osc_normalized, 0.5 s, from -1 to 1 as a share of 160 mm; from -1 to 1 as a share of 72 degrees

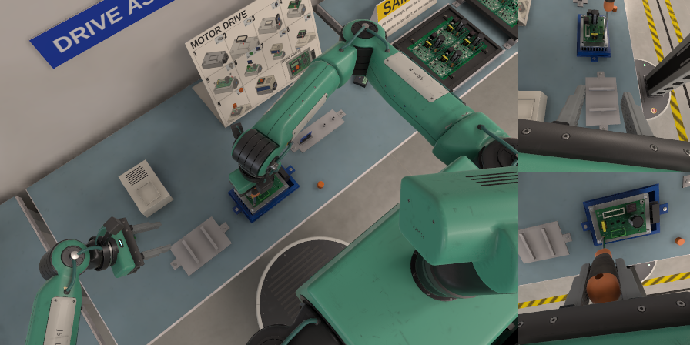R 392 62 212, 1 1 -100, -4 -100 -1, 32. L 427 312 223, -13 -72 -68, -98 18 -1, 48. Base. Camera 174 228 1064, 27 -22 -94, -62 -79 1

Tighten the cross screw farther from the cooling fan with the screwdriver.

[-0.004, 0.010, -0.004, -0.001, -0.007, 0.828, 0.77, 0.000, 0.000, 0.000, 0.000, 0.000, 0.000, 0.12, 0.000, 0.000, 0.000]
